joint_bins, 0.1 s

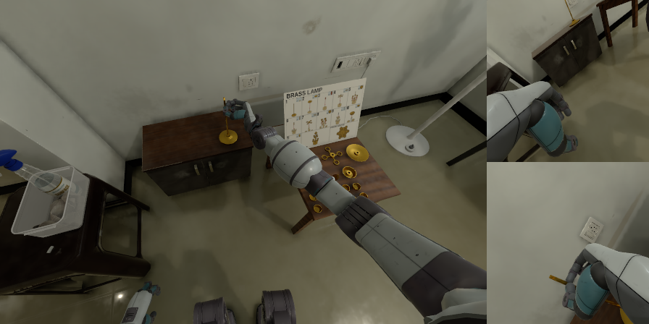R joints 63 21 -41 74 48 2 81, 915 0 629, 40 92 2, 91 -40 -13, 0, tips 23 49 133, 28 68 136, 9 55 79. L joints -22 14 9 116 21 -23 -4, 201 339 336, -1 0 -100, -100 0 1, 45, tips 21 -25 153, 30 -91 154, 6 -91 154. Torso joints 280. Base. Head -7 58. Camera 247 -8 1214, 52 -6 -85, -12 -99 0

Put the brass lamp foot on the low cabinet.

129 129 125 126 129 130 129 0 128 128 128 128 128 128 128 128 128 128 128 128 128 128 128 128 98 128 128 128 128 128 128 128 128 128 128 128 128 128 128 128
